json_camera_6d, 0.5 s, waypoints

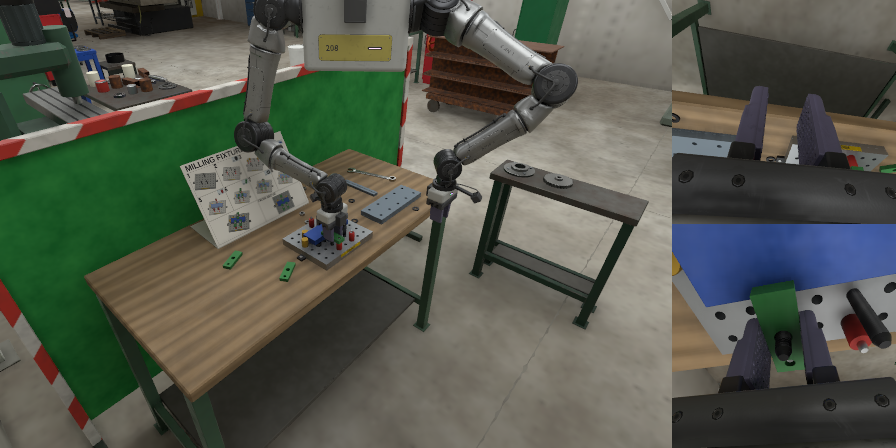R -11 32 1336, 1 82 57, 67 -43 61, 27. L 324 -29 1270, 1 82 57, -67 43 -61, 28. Base. Camera 1739, -1 -82 -57
{"right": {"position": [-0.011, 0.032, 1.336], "rotation": [-0.742, -0.378, 0.553, 0.670, -0.431, 0.605], "gripper": 0.027}, "left": {"position": [0.324, -0.029, 1.270], "rotation": [0.742, 0.377, -0.554, -0.670, 0.428, -0.607], "gripper": 0.028}, "base": [0.000, 0.000, 0.000]}

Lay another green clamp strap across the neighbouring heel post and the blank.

{"right": {"position": [-0.011, 0.031, 1.335], "rotation": [-0.742, -0.378, 0.553, 0.670, -0.431, 0.605], "gripper": 0.042}, "left": {"position": [0.324, -0.029, 1.270], "rotation": [0.742, 0.377, -0.554, -0.670, 0.428, -0.607], "gripper": 0.028}, "base": [0.000, 0.000, 0.000]}
